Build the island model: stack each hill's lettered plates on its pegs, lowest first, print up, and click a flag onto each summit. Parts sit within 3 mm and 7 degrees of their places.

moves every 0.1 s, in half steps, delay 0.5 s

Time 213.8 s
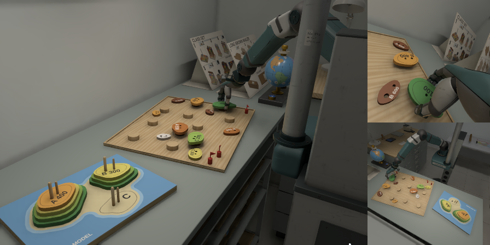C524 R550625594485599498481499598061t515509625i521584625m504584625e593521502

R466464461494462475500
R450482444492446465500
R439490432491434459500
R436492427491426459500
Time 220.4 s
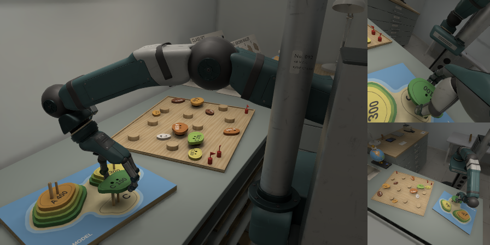C524 R464613419507599513591499458061t515509624i521584625m504584625e515534401

R500508500
R500518500
R500528500
R500532500
R502538500
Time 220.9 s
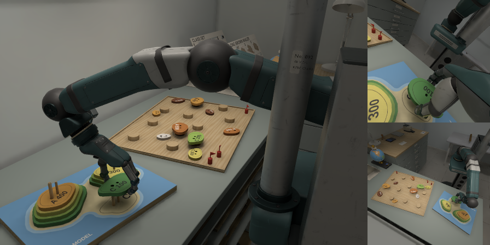C524 R464614419507599513591499458061t515509624i521584625m504584625e515535401

R502540500
R500528500
hold
hold
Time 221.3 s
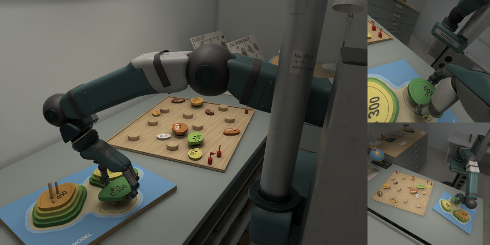C524 R464619419507599513591499458061t515509624i521584625m504584625e514537401

Rt501518498i499488499m501494499
Rt500506500i500496500m500498500
Rt500499500i500501500m500501500
Rt500497500i500503500m500503500
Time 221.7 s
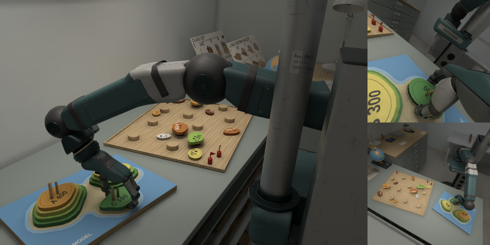C524 R464625419507599513591499458061t515509624i521584625m504585625e513541401

Rt500495500i500505500m500505500
Rt500491500i500510500m500510500
Rt500493500i500507500m500510500
Rt500497500m500509500
R500494498
R500468500
R502438500502502500500m500498500
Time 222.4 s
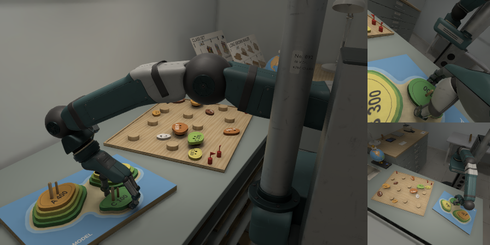C524 R464625420507599513591499458067t515505624i521587625m504587625e513541401

R512424499514516497500m500496500
R522428499527534494500
R533448501539552489500
R538468504546562487500
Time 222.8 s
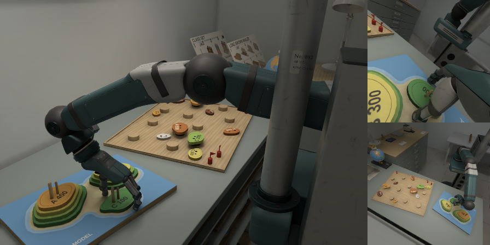C524 R464625419507599513591499458082t515499624i521594625m504598625e513541401

R540478505550568486500
R538480506550568486500
R539480507548568485500
R537482508548570485500
